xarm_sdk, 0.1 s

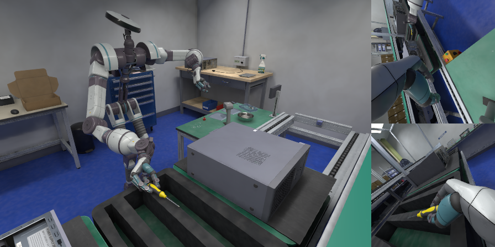R 941 -464 875, 94 0 -34, 0 -100 0, 7, tips 21 37 153, 25 75 155, 9 54 82. L 566 353 1089, 58 48 -66, -39 87 29, 24, tips 21 -27 153, 22 -89 155, 9 -54 93. Base. Camera 1538 -857 1496, -64 65 -41, 71 70 -1
right.set_servo_cartesian([941.0, -463.8, 874.5, -179.8, -69.9, 0.0])
right.set_gripper_position(51)
right.move_thumb(21.0, 37.2, 152.8)
right.move_index(24.9, 75.4, 154.7)
right.move_middle(8.8, 54.1, 82.4)
left.set_servo_cartesian([566.3, 353.5, 1089.2, 156.2, 43.8, -172.9])
left.set_gripper_position(170)
left.move_thumb(21.3, -27.4, 153.3)
left.move_index(22.0, -88.8, 154.7)
left.move_middle(8.7, -54.4, 92.8)
base.move(0.0, 0.0, 0.0)

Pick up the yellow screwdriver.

right.set_servo_cartesian([941.0, -463.8, 880.6, -179.8, -69.9, 0.0])
right.set_gripper_position(0)
right.move_thumb(24.2, 59.7, 145.9)
right.move_index(27.8, 53.8, 146.7)
right.move_middle(8.5, 54.1, 79.2)
left.set_servo_cartesian([566.2, 353.4, 1089.2, 156.2, 43.8, -172.9])
left.set_gripper_position(169)
left.move_thumb(21.5, -27.6, 153.4)
left.move_index(21.8, -88.7, 154.7)
left.move_middle(8.6, -54.0, 92.7)
